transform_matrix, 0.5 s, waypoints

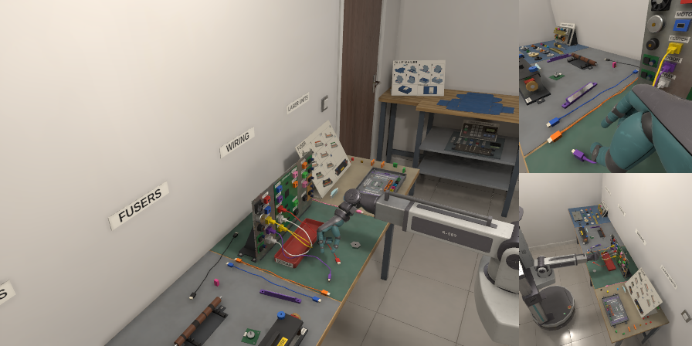R 668 14 953, -18 62 -77, 96 28 0, 10, tips 15 27 122, 15 68 123, 6 36 87, -9 31 78, -18 32 70. Base. Camera 425 1227 1964, 34 -81 -47, -93 -35 -6
matrix: -0.210 0.961 -0.178 0.668 0.737 0.275 0.617 0.014 0.643 -0.002 -0.766 0.953; gripper: 0.010; thumb: 0.015 0.027 0.122; index: 0.015 0.068 0.123; middle: 0.006 0.036 0.087; ring: -0.009 0.031 0.078; little: -0.018 0.032 0.070
base: 0.000 0.000 0.000

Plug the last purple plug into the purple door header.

matrix: -0.067 0.996 -0.057 0.647 0.767 0.088 0.636 0.057 0.638 -0.001 -0.770 0.873; little: -0.017 0.032 0.070
